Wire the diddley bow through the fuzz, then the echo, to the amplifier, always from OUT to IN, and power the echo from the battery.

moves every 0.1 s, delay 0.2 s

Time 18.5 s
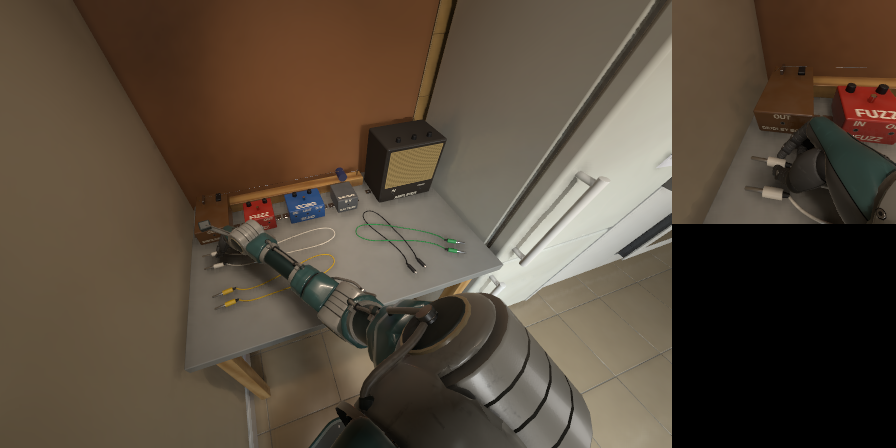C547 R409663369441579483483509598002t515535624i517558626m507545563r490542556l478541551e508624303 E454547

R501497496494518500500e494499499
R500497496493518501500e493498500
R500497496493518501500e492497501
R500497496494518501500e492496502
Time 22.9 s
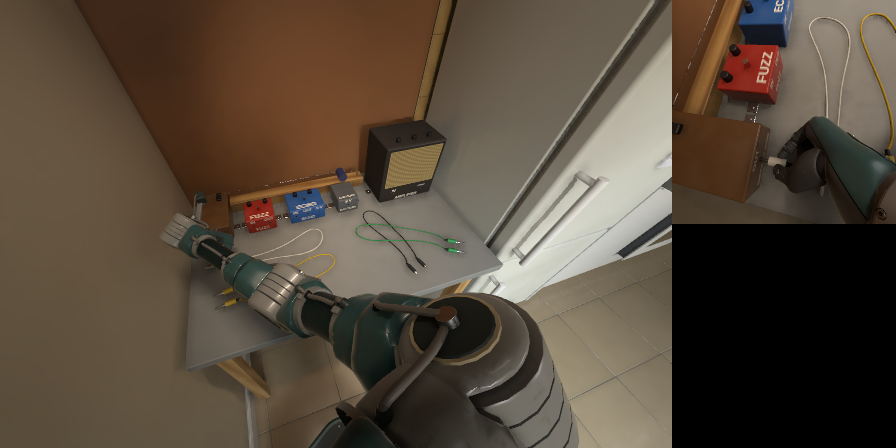C547 R405659377442569544581556519001t515536624i517558626m507545563r490543556l478541551e478607303 E454547

R499501498t498494502i498506502
Rt499493502i499507502
Rt499492501i499509501m500500501r500500501l500500501
Rt499494500i499506500
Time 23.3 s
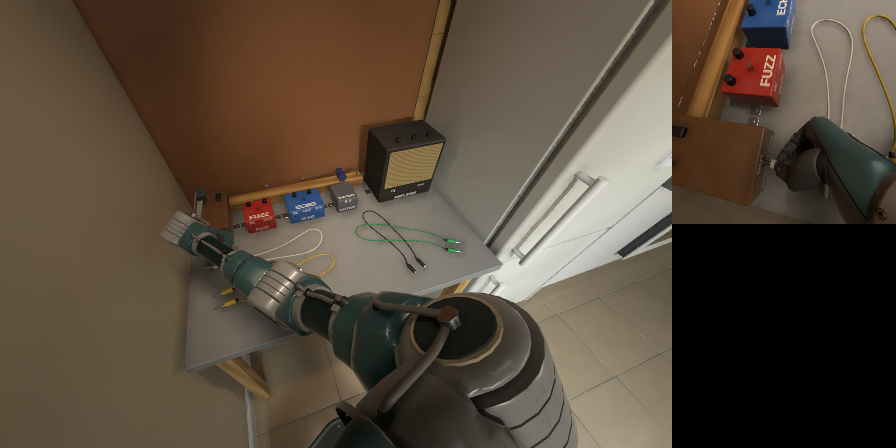C547 R405659378442569544581556519000t516540622i517554624m507545563r490543556l478541551e478606303 E454547

Rt500495500i499505500
Rm500498503r500500502l501499502
R501499498m500499504l500499503
R502501494502498500500t500498501m500497505r500497504l501498505
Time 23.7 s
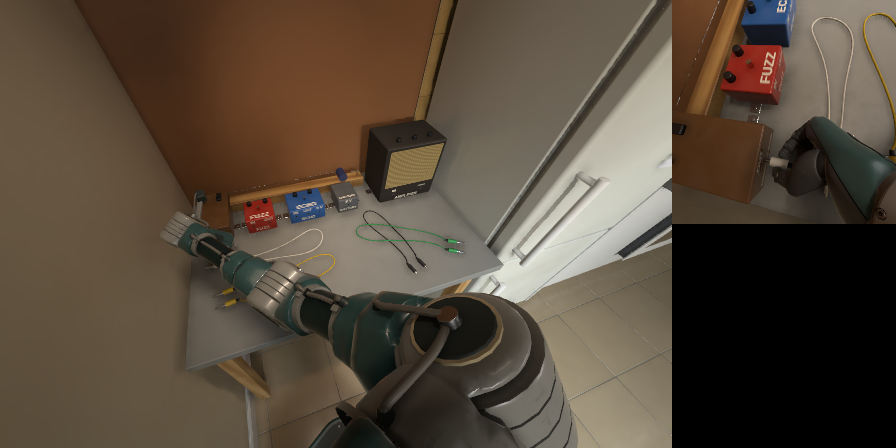C547 R405659377442569544581556519008t515532623i515563625m507545564r490543557l478541552e478606303 E454547

R503502488503496501500m500500507r500498504
R504502486503496501500r500500502l501499504
R503501488503497501500r500500502
R502501492m499500502r500500502
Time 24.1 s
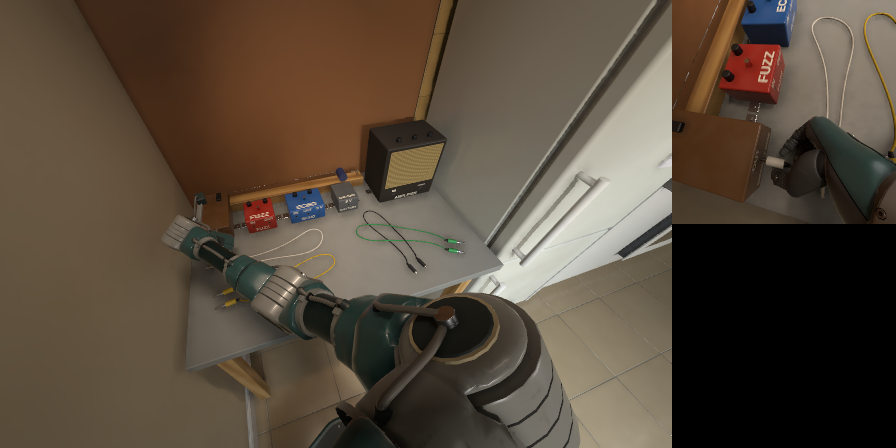C547 R405660375441568544580556522010t515529624i515565626m507542570r490540561l478539557e481610301 E454547

Rr500500502
Rm500500501r500500502
Rr500500502
Rt500504500i500496500
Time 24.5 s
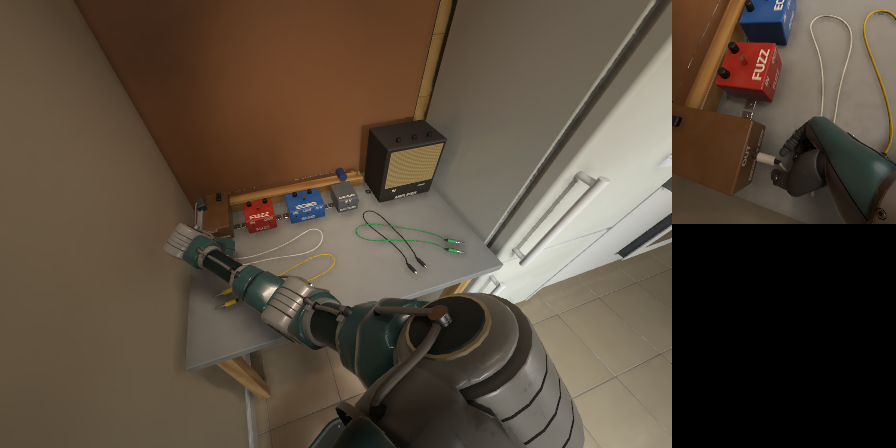C547 R406660372439566544579556526011t515528625i515565626m506543574r490541564l479539559e484614299 E454547

R500499500t500506500i500494500
R500499501t500506500i500494500
R500499501t500505500i501493500
Rt500505500i501494500
Rt500505500i501493500
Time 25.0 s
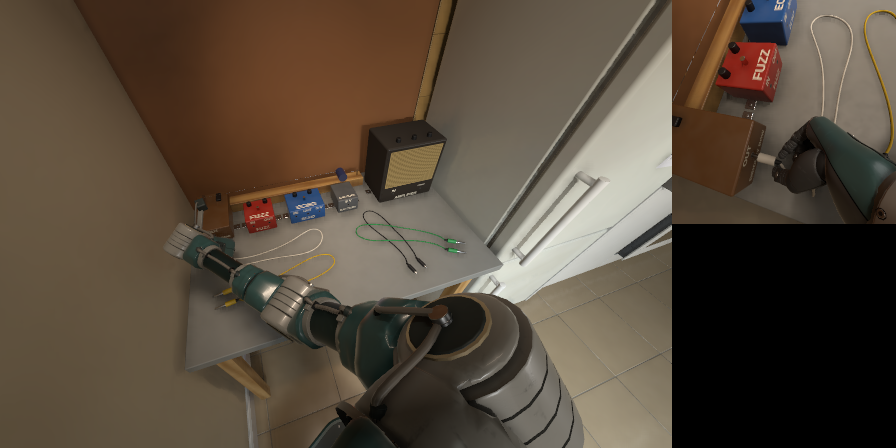C547 R406660373439566544579556525003t515534625i515560626m507543574r490541566l479539559e483613299 E454547

R500499499t500506499i500498499
Rt500505499
R500499500t502514495i503485495m500500499r500500499
R500499500t503524490i505473489m500500497r500500497l500500498
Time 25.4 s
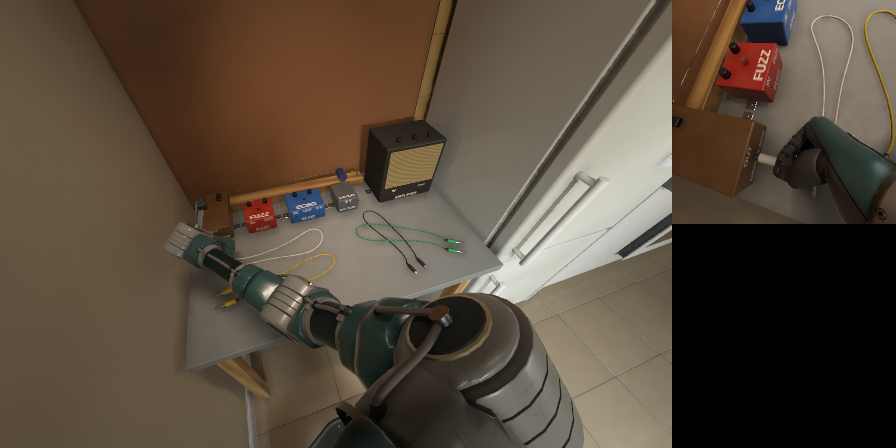C547 R406660373439566544579556525000t514537625i516556627m506543574r490541566l479539559e483613300 E454547

R500499501t505532484i507465482l501500497
R498498503m500500497r500500497
R496498504m500500497r500500497l501501497
R495498506t505531485m500500497
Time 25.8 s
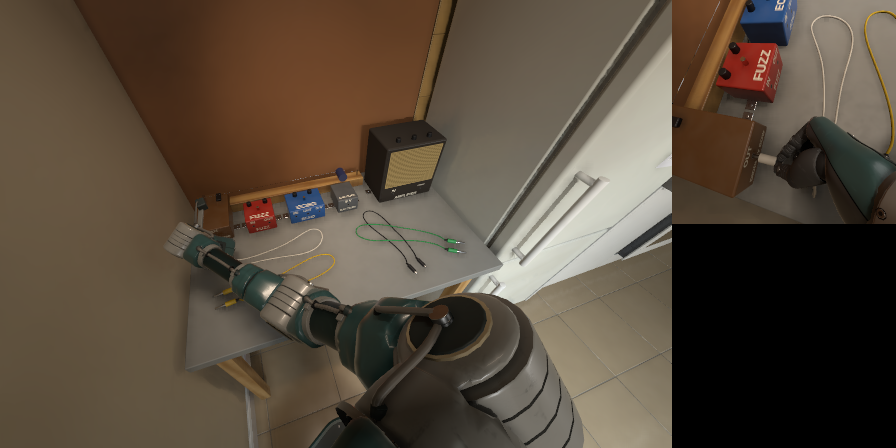C547 R406660373439566544579556525000t514539624i516554626m507543572r490541563l479539557e483613300 E454547

R495498508501499501500m500500497r500500497l500500498
R494497510m500500497l500500498
R494497512m500500497r500501497l500501498
R493497513
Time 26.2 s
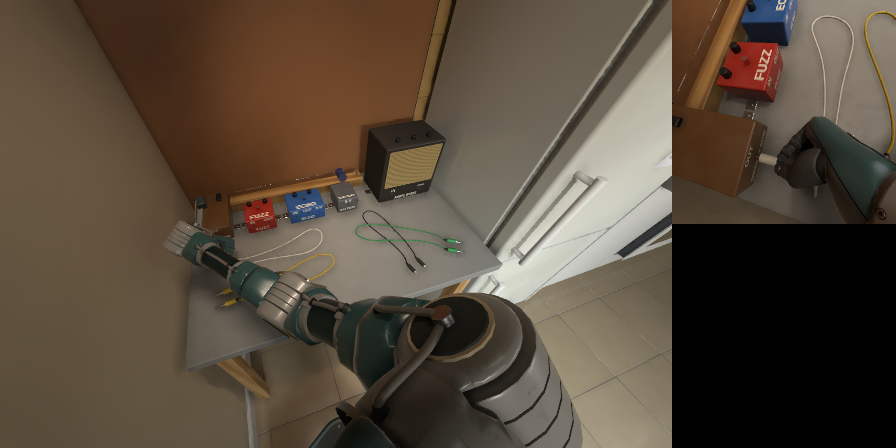C547 R405660374439567543579556525000t514539624i516555626m507544568r490540560l479540554e481611301 E454547

R493498514m500500497r500501498l500501498
R493498511
R494497510
R494497510m500501499r499501499l500501499
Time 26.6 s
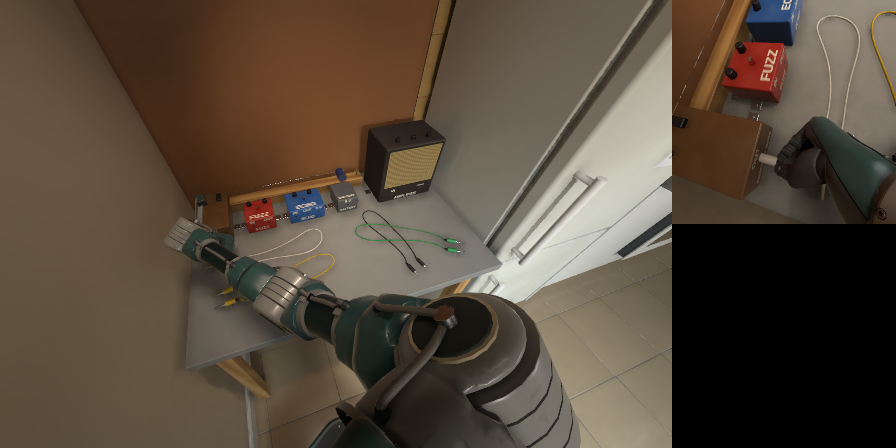C547 R404660377439567543579556525000t513539624i516555626m507544565r490541557l478541552e480609303 E454547

Ri507467483l500501500
R495497508t504521491i504476489m500500502r500500501l500500501
R496498506t503503497i501495496m500499507r500499506l501498505
R498499503t502491500i499508499l500499505
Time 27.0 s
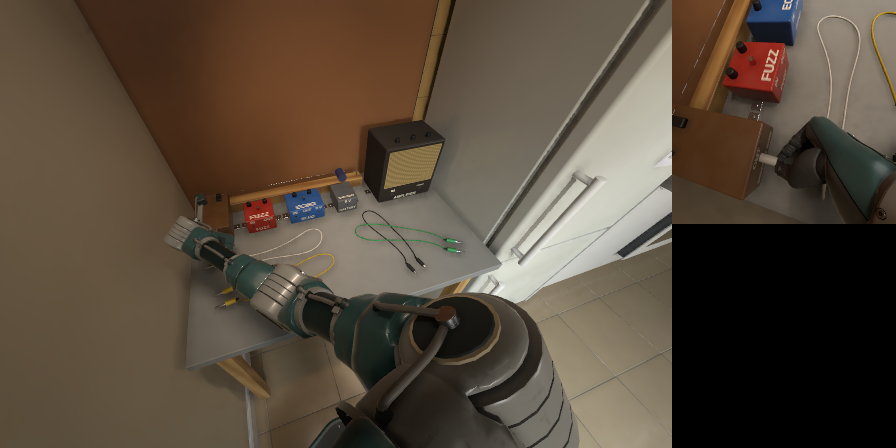C547 R403660378439567543579556525000t513540624i516555626m507544563r490542556l478542551e478608304 E454547

R500499500t502489500i499510499r500499504l500499504
Rt501489501i499510500m500499504r500500502
Rr500500502l500500502
Rt500499500i500501500m500500502r500500502l501500502
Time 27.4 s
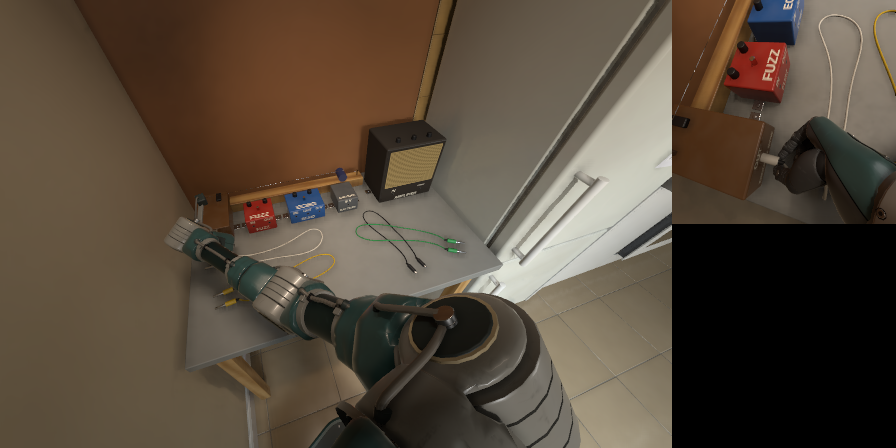C547 R404660377439566544579556526005t515533624i515561625m507543570r490541562l478540556e480609302 E454547

Rt500501500m500501502r500500502
R501499498i500498500r500500502
Rl500500501
R502495496500499499500t500499500i500501500l500499501
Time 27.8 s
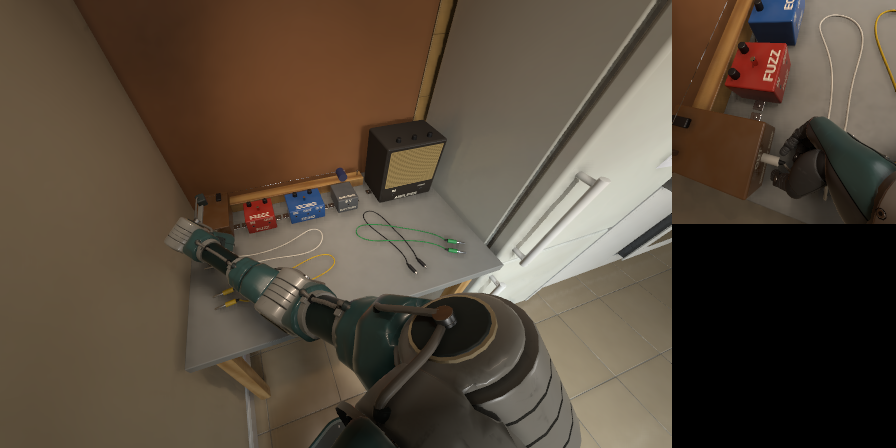C547 R404660377438566544578556526012t515528624i515566625m507543573r490541564l478540558e481610302 E454547

R503487490501498499500r500499501e508506500
R505482485501494498500
R506481483502488496500
R506485485502483495500
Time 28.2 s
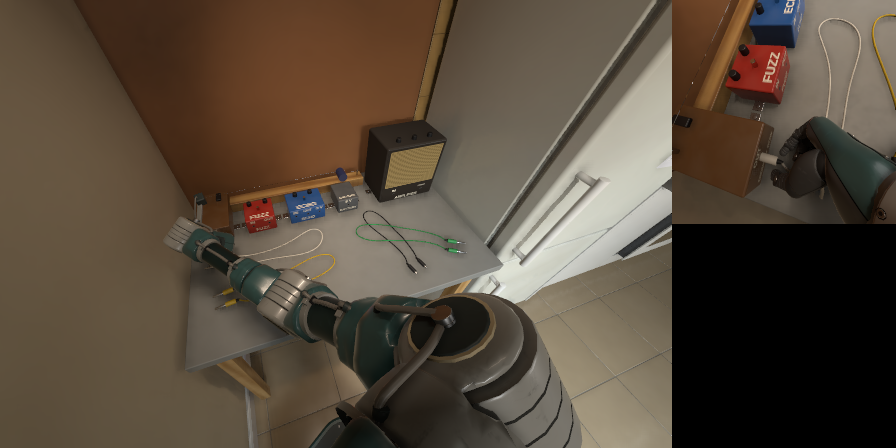C547 R405658375438566543579556527012t515528624i515566625m507544574r490540566l478539559e483611301 E454547

R506492489503482494500
R505498493504482494500
R505501495504481495500
R505502495504481495500e522505511
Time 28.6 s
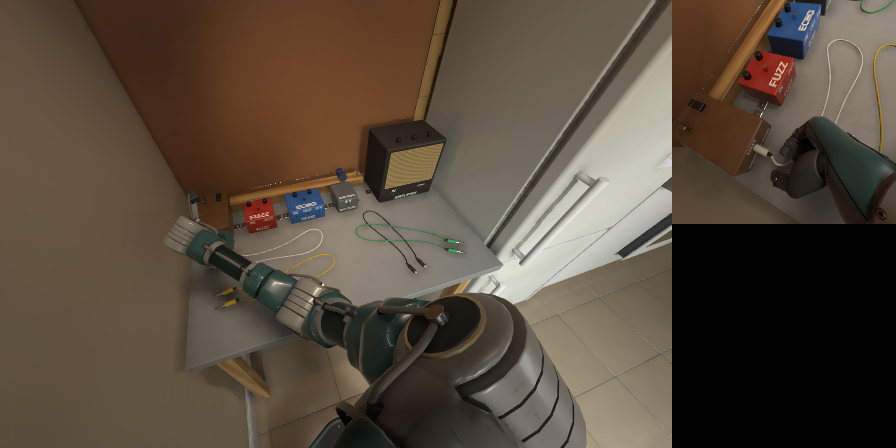C547 R407652369435569532574549545013t515527624i515566625m507544574r490540566l478539559e490617301 E454547

R506502496505482495500e524501517
R506502496505482496500e523500515
R505502496505481496500e520503508
R504502495505481496500e517505503
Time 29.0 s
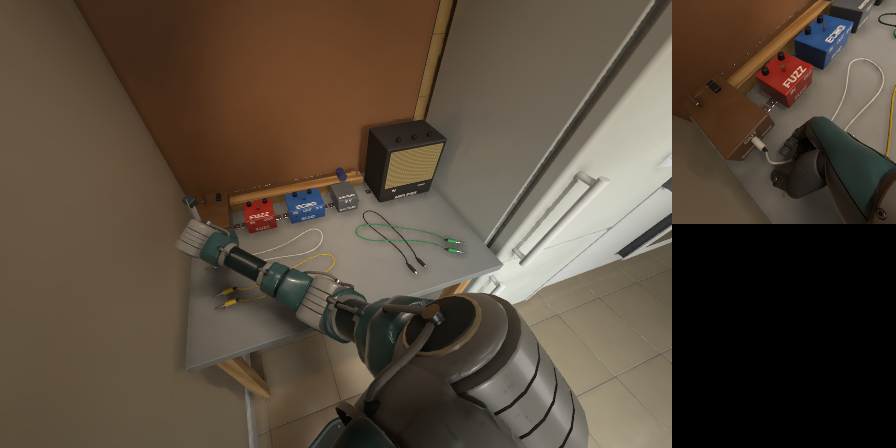C547 R409653367434573519563540566013t515527624i515566625m507544574r490540566l478539559e499619305 E454547

R504502496505482497500
R505502496506482498500
R505502496506482498500
R505503496506482498500
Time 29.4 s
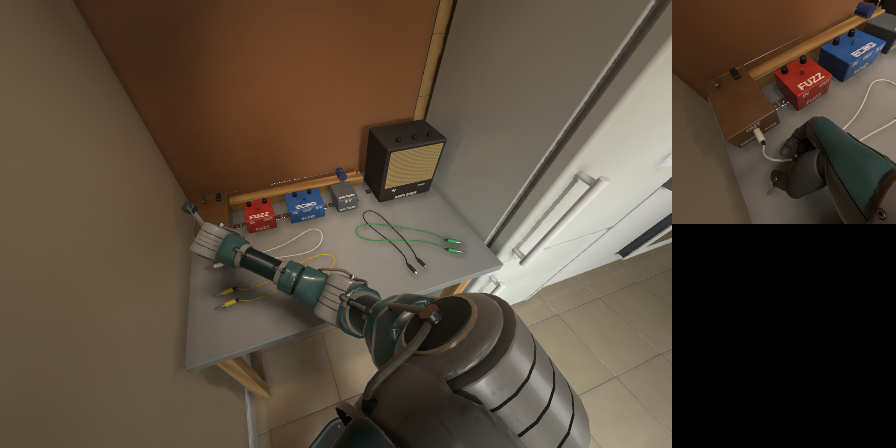C547 R411654366434575507545532583013t515527624i515566625m507544574r490540566l478539559e507621307 E454547

R505502496506481498500
R505503495507481498500
R505502495507482499500
R505502495506482500500
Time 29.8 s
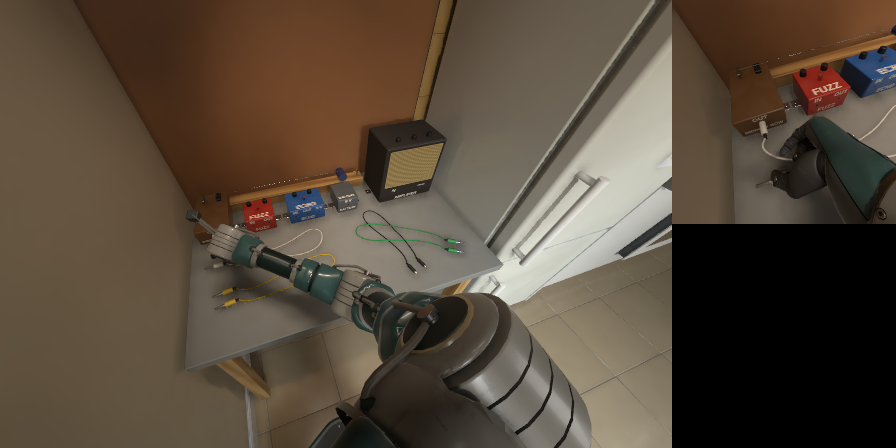C547 R413655364436577496522523595013t515527624i515566625m507544574r490540566l478539559e515621310 E454547

R505502496506482501500e520492512
R505503496506482501500
R505502496506482501500
R504502496506483501500
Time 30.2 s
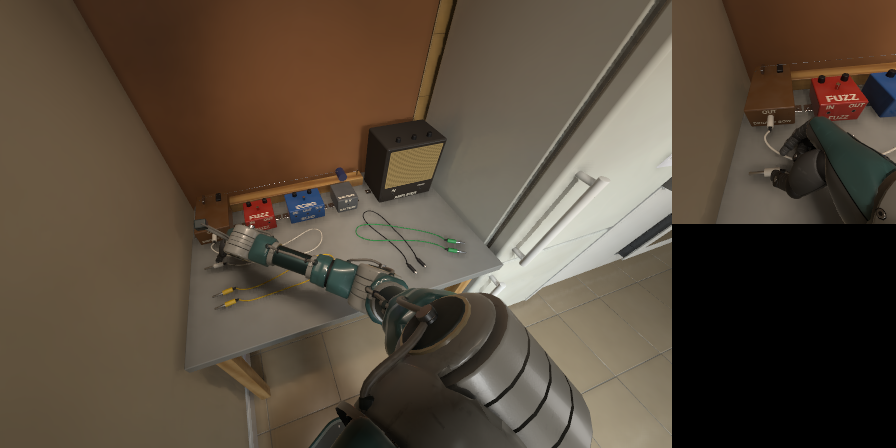C547 R415656362439578487496514599013t515527624i515566625m507544574r490540566l478539559e524619314 E454547

R504502496505485501500
R503502496504489501500
R502500498503492501500
hold
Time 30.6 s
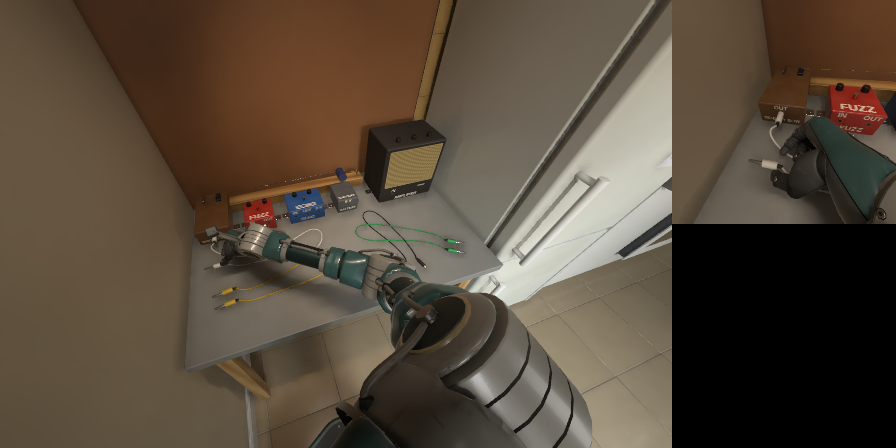C547 R417658361442579479473505596013t515527624i515566625m507544574r490540566l478539559e530616318 E454547

hold
R500499498
hold
R500499499500499500500
R500499499
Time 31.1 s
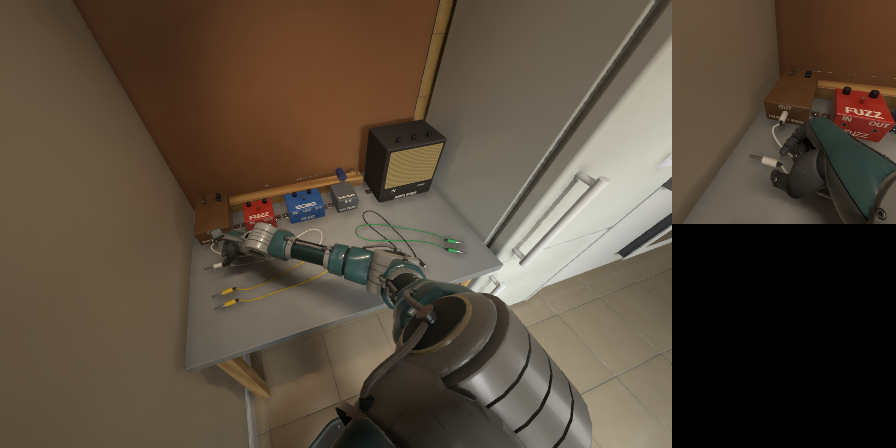C547 R417658360443579477466502594013t515527624i515566625m507544574r490540566l478539559e532615319 E454547

hold
hold
R492506499500501500500
R485512500
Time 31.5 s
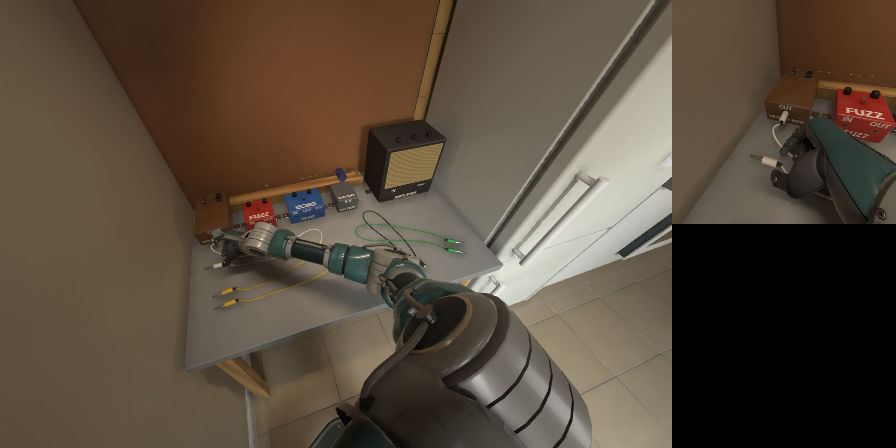C547 R417658360443579477465502594013t515527624i515566625m507544574r490540566l478539559e532614320 E454547

R484514500501501500500
R489513501
R495512500
R499510499
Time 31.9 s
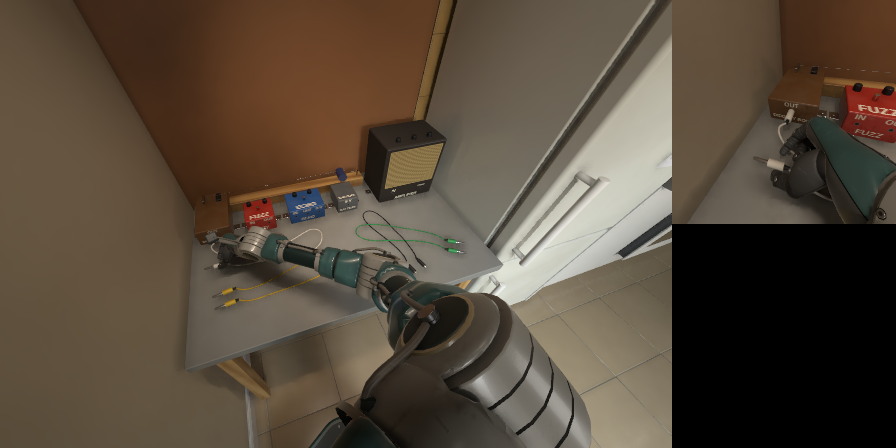C547 R412663361443579478466502594013t515527624i515566625m507544574r490540566l478539559e526616318 E454547

R501506498
hold
R500501499t500501500
R500501499t500506499i500495499m499500499r500500499l501500499
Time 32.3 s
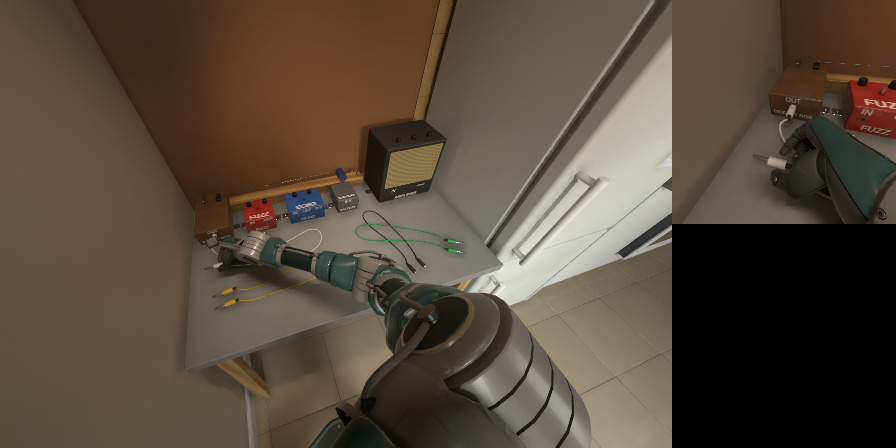C547 R411666361443579478466502594013t515527624i516566625m507544574r490540566l478539559e524617317 E454547

Rt501513497i501489497m500500497r500500497l501500497
Rt501518495i502483495
Rm500500497r500500497l501500497
Rt500507498i501494498m500500497r500500497l501501497
Rt499502500i500498500m500500497
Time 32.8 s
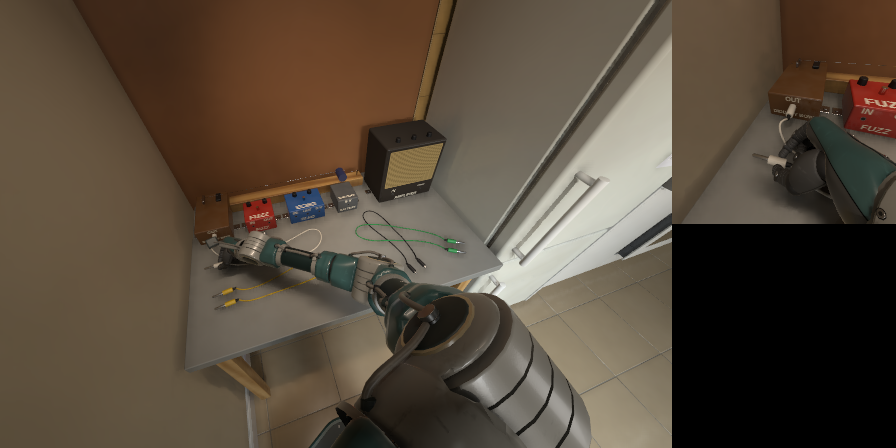C547 R411667361443579478466502594001t516535623i516559623m507544572r490540564l479539557e524617317 E454547

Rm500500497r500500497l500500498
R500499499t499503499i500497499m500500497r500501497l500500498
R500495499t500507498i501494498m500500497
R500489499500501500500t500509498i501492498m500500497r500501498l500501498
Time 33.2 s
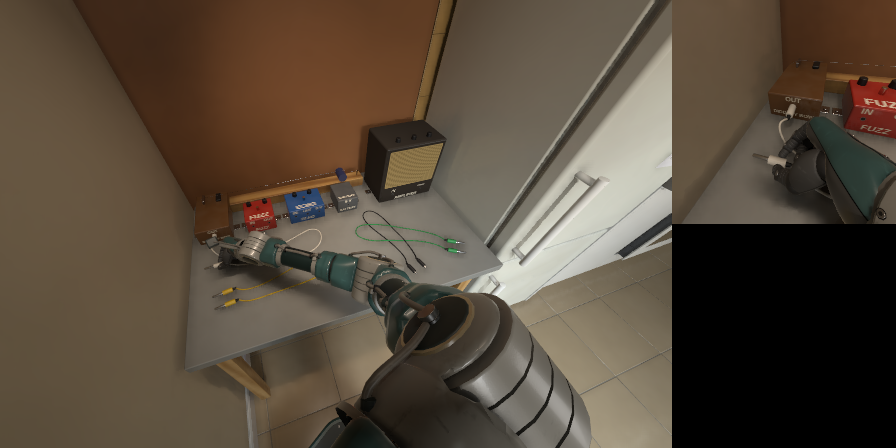C547 R411666361443579478466502594002t516535623i516560624m507544568r490540560l479540554e524617317 E454547

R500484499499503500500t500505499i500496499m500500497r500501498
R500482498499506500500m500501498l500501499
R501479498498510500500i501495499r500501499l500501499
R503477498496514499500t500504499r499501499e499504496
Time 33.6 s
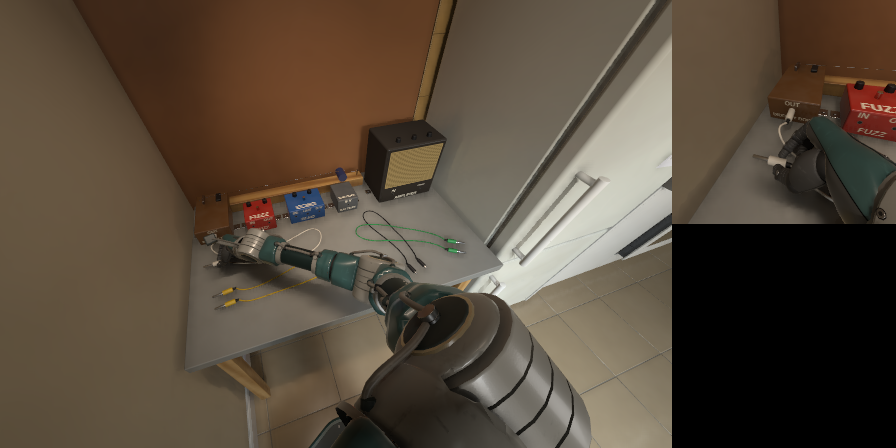C547 R412663361442579478468503595001t515536623i516560624m507544564r490541557l479540552e524617317 E454547

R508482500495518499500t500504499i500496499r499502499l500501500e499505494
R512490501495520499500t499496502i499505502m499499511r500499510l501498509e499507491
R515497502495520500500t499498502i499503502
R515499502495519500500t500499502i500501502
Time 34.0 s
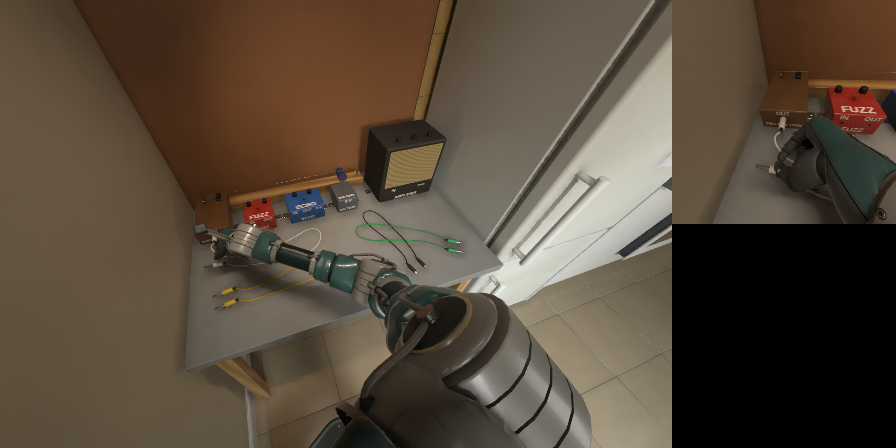C547 R413655362440578486487508599000t516541622i517555623m507545563r490542556l478542551e524618315 E454547

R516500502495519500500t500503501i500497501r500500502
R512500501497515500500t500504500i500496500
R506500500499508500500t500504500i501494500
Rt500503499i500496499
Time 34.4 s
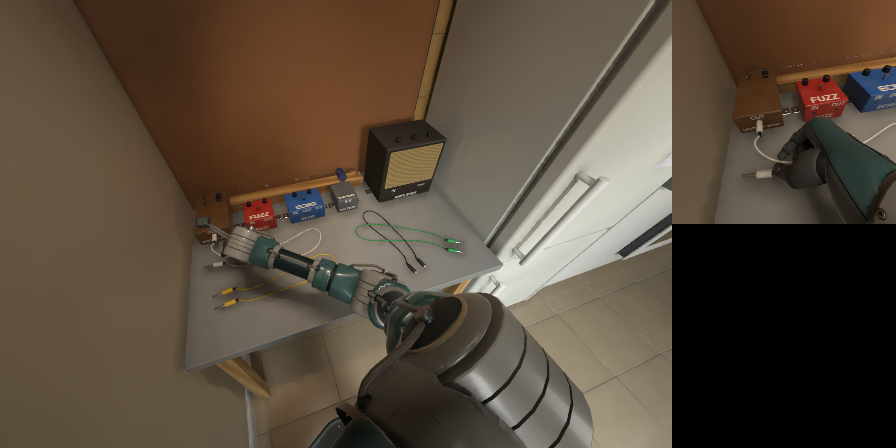C547 R419654364437578497514515598000t515539625i516557626m506544574r490541566l479539560e524622310 E454547

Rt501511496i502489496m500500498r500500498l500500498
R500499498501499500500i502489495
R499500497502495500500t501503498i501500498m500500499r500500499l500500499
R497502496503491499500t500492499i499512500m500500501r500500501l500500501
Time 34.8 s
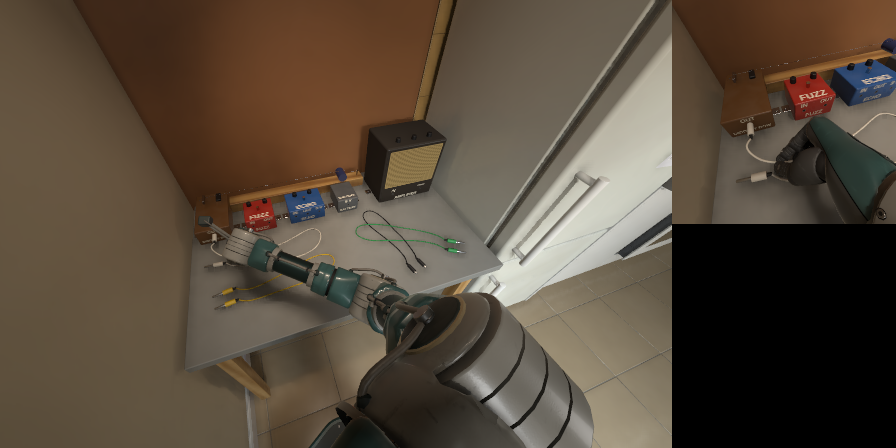C547 R421654364437578501521516596000t515541625i517551625m506544574r490541566l479539559e523623309 E454547

R496504496504487499500t500486500i498518501m500500502
R494504495505484500500i498513501
R494504495506483500500i499506500
R495504494506484500500
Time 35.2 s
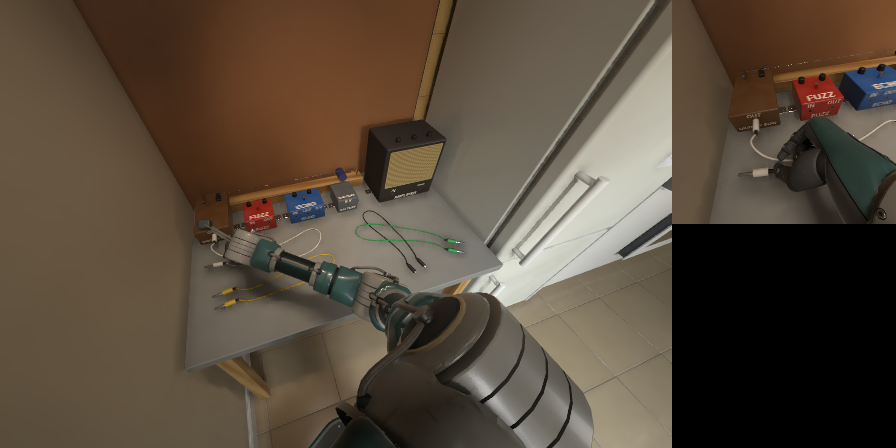C547 R420655363438578497510512599003t515534624i516561625m506544573r490541565l479539559e525622310 E454547

R496504495505486500500
R496503496504489501500
R497501497503492501500
R498500497502495500500
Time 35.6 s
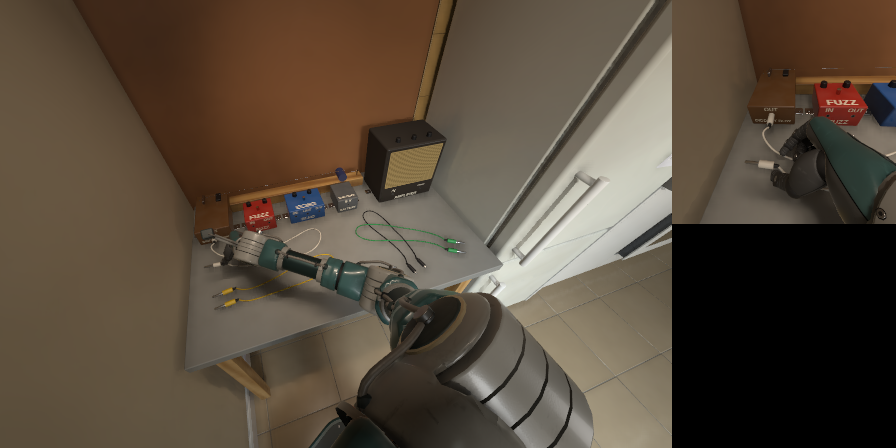C547 R418657361440579489488505599013t515527624i515566625m506544574r490541566l479539559e529620313 E454547

hold
hold
hold
R493506502500498500500
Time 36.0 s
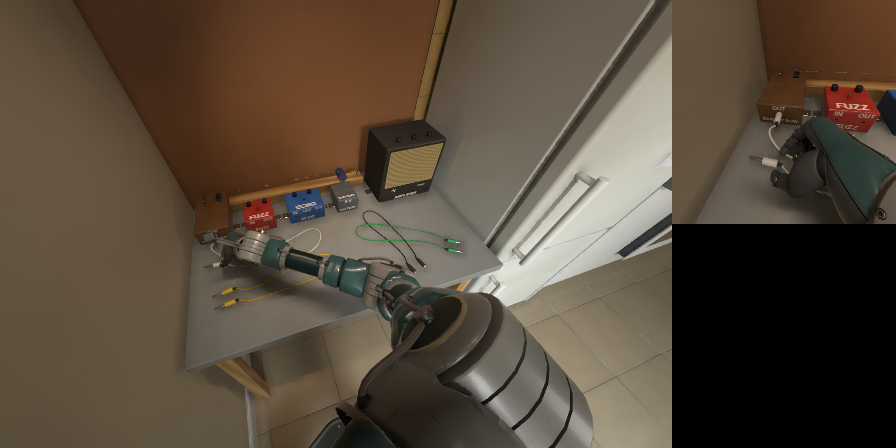C547 R417658360440579486480502598013t515527624i515566625m506544574r490541566l479539559e529619314 E454547

R485512504500497501500
R484515503500497501500
R490514501500498500500
R496512500
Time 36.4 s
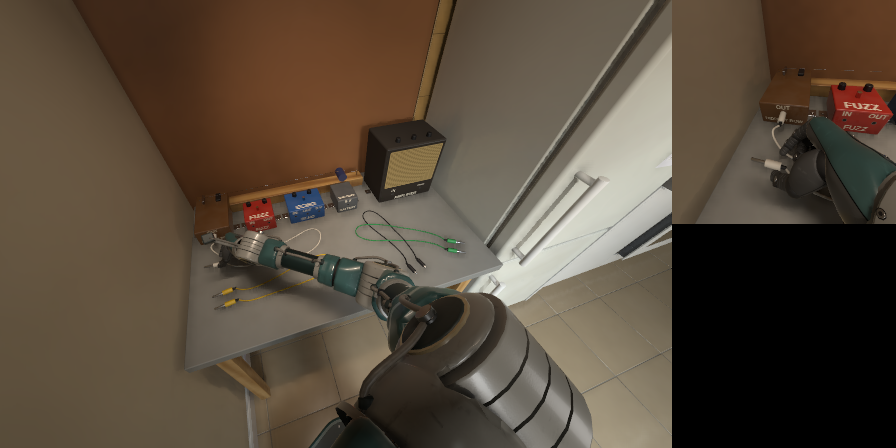C547 R413661361440579485477502597013t515527624i515566625m506544574r490541566l479539559e526619315 E454547

R499510499
R500506499
hold
Rt500501500
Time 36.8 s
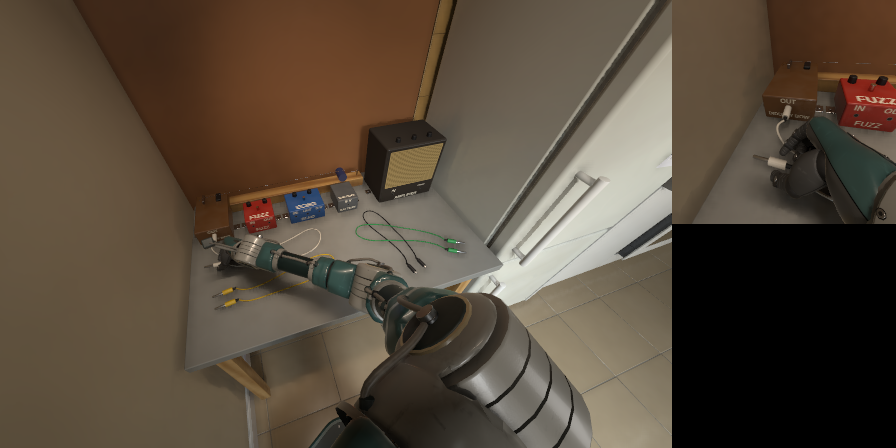C547 R411666362440579484476502597013t515527624i515566625m506544574r490541566l479539559e523619314 E454547

Rt500504500i500498500
Rt500506500i500496500
Ri500496500
Rt499505500i500495500
Rt499505500i500495500
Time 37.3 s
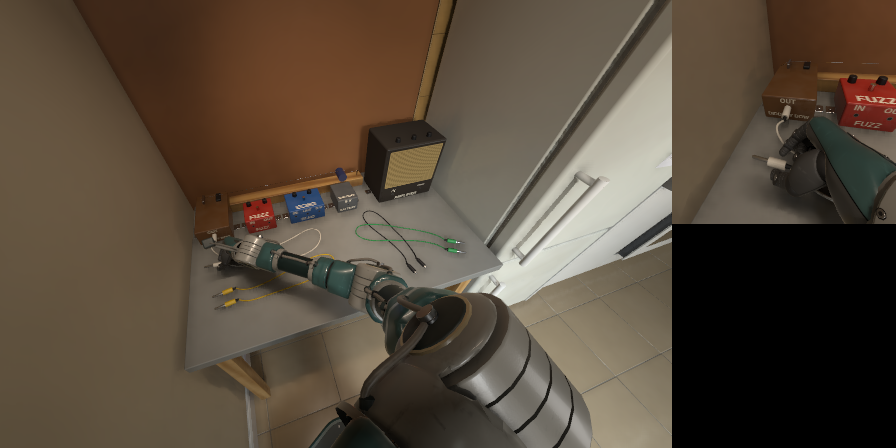C547 R411666362440579484476502597010t516530625i516565626m506544574r490541566l479539559e522619314 E454547

Rt499505500i500494500
Rt499506500i500494500
Rt500506498i501494498
Rt500514495i502486495m500500498r500500498l500500498
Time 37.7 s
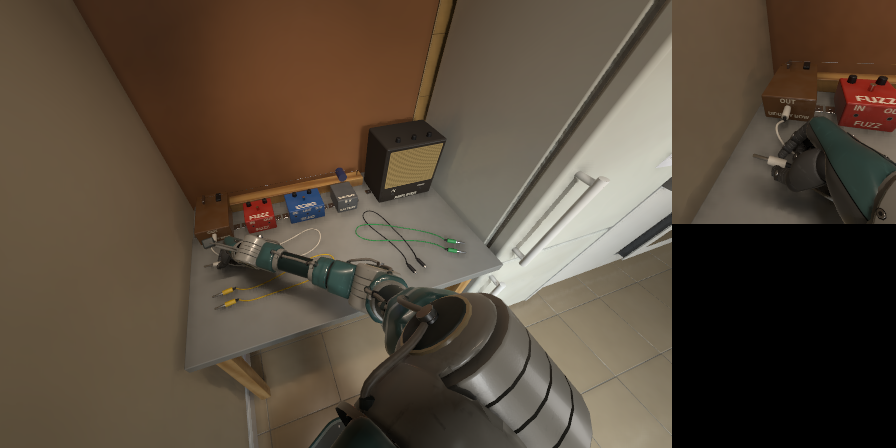C547 R411666362440579484476502597003t516534625i516560626m506544574r490541566l479539559e522619314 E454547

Rt501522492i503479492m500500497r500500497
Rt501523492i503478492l501500497
Rm500500497r500500497
Rm500500497r500500497l501501498
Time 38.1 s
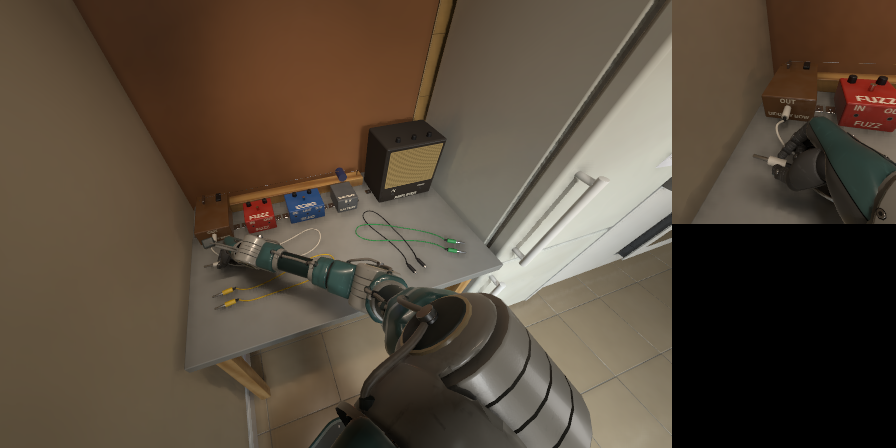C547 R411666362440579484476502597001t516536625i516558626m506544573r490541564l478539558e522619314 E454547

Rm500500497l500501498
Rm500500497r500500497l500500498
Rm500500497l500500498
R500498498e502496505
R500494498m500500497r500501498l500501498e502496506
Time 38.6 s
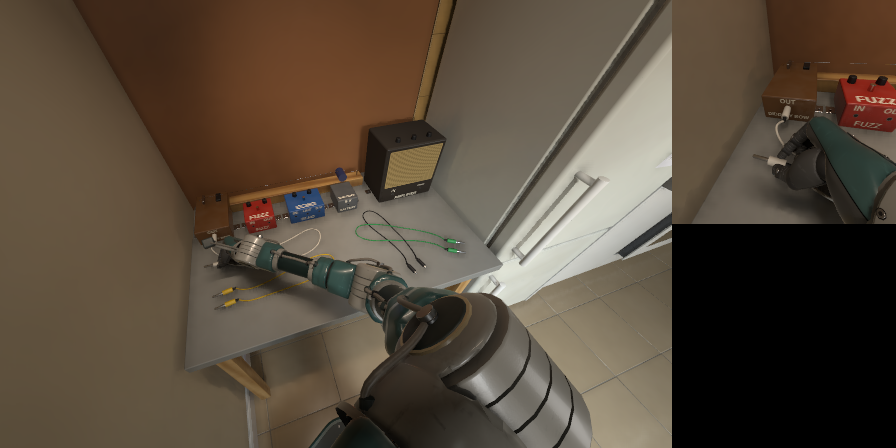C547 R411666362440579484476502597000t516536625i516558626m506544568r490541560l479540554e522619314 E454547

R500490498e502496504
R500488498t501516495i502484494m500500497e502497503
R501487498t501511497i502489496m500501498r499501499l500501499e502497504
R501487499500499500500e502497504
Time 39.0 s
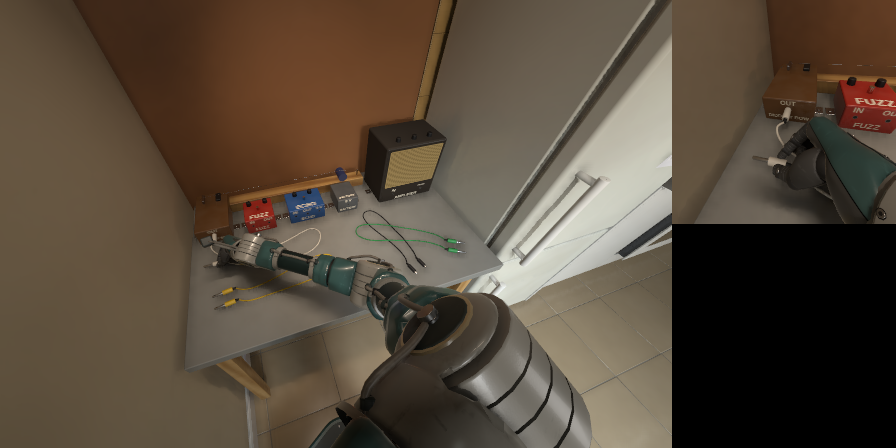C547 R411664362441579484476502597000t515536625i516558626m506544565r490541557l479541552e523618315 E454547

R500491499r499501499
R500496499r500501499
hold
hold
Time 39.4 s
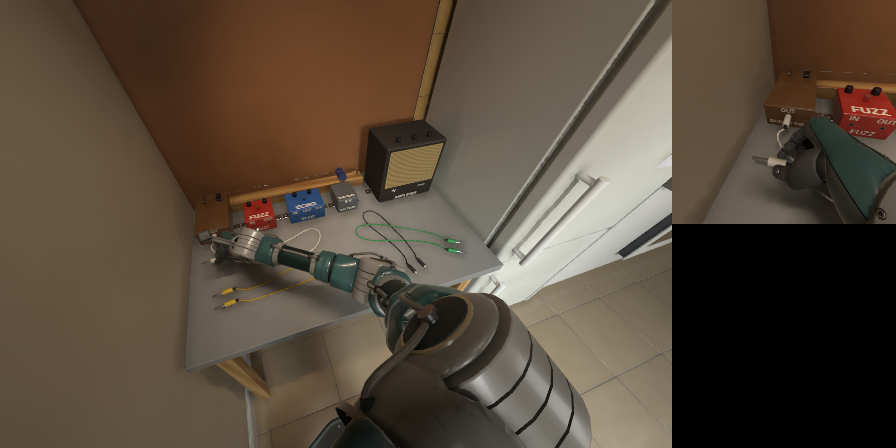C547 R411660362441579483475502597002t515535625i516558626m506545563r490542556l478542551e524617316 E454547

R501489499500501500500
R502480499499503500500
R506483500498509500500
R511494501496515499500
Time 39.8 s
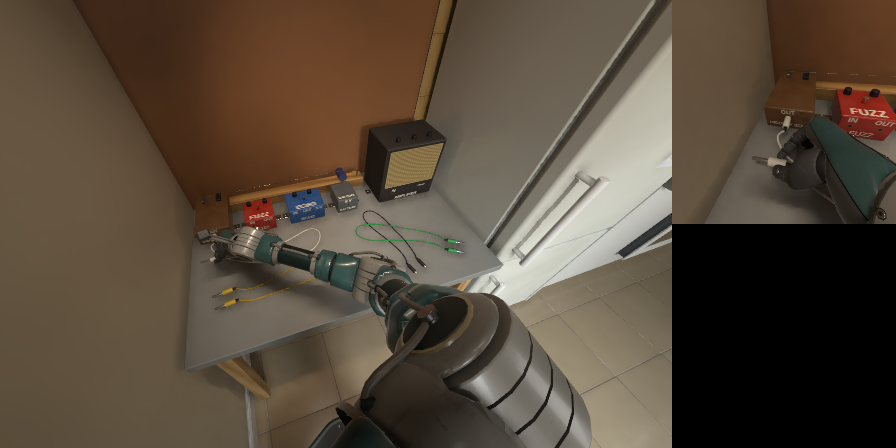C547 R411657362440579484476502597002t515535625i516558626m506545563r490543556l478542551e524617316 E454547

R514500501495518499500t501513496i501487496
R515499502495519500500t502515495i502486495
R515500501495519500500t502517494i503484494e499507491
R514500502495519501500t502519493i503482493
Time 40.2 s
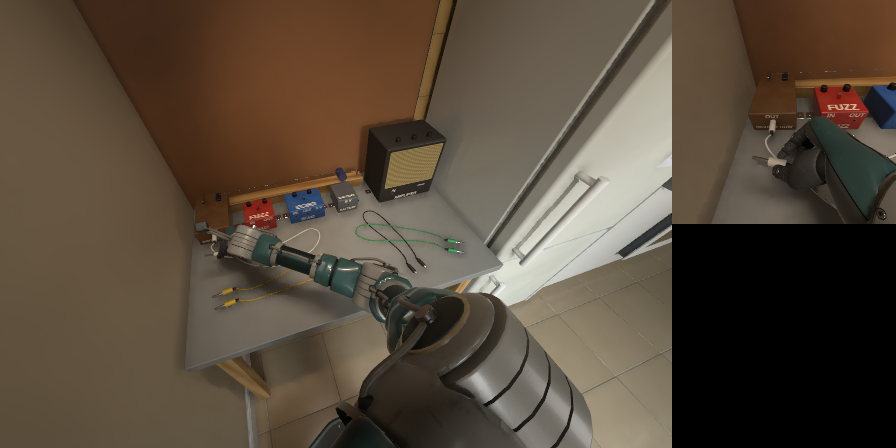C547 R416654363439578492497508600001t515535625i516558626m506545563r490543556l478542551e525620314 E454547

R514500502495518501500t502520493i502480492
R514500501495518501500t501514496i501486495
R514499502495519501500t502516495i503484495
R514500502495519501500t502515495i502486495
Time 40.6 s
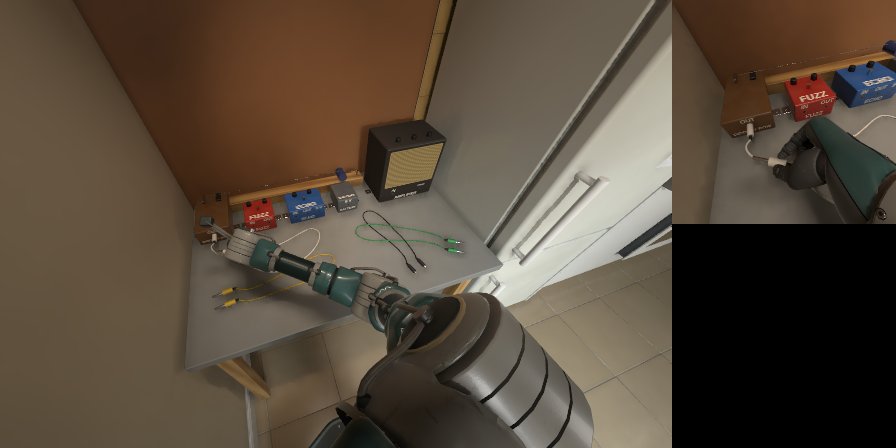C547 R422654365437577503523516596001t515536625i516558626m506545563r490543556l478542551e524623309 E454547

R514499502496519502500t502516494i503484494
R514500501496519502500t502511496i502488496
R514500501496519503500e494504493
R514500501496519503500
